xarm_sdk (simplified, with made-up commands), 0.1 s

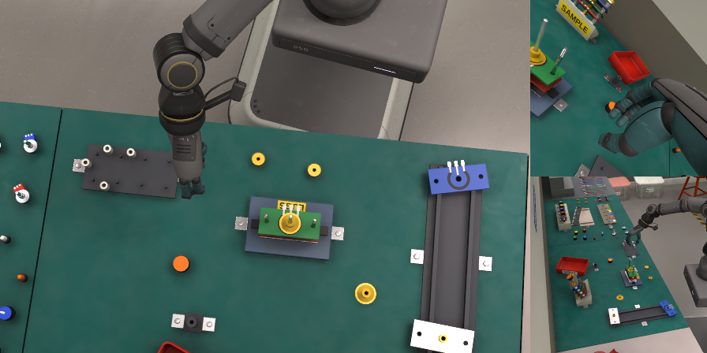R 481 -130 122, 3 7 -100, 99 16 4, 20, tips 13 23 104, 18 56 105, 3 55 105. Base. Camera 703 50 1344, -20 -6 -98, -27 96 -1
arm.set_servo_cartesian([481.3, -129.8, 122.0, 177.5, -3.9, 99.5])
arm.set_gripper_position(211)
arm.move_thumb(12.9, 23.1, 104.4)
arm.move_index(18.2, 56.0, 104.8)
arm.move_middle(3.3, 55.5, 105.4)
base.move(0.0, 0.0, 0.0)

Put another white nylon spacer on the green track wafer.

arm.set_servo_cartesian([471.6, -201.1, 96.4, 176.7, -3.7, 104.3])
arm.move_thumb(12.6, 23.4, 104.4)
arm.move_index(18.2, 56.1, 104.8)
arm.move_middle(3.3, 55.7, 105.4)
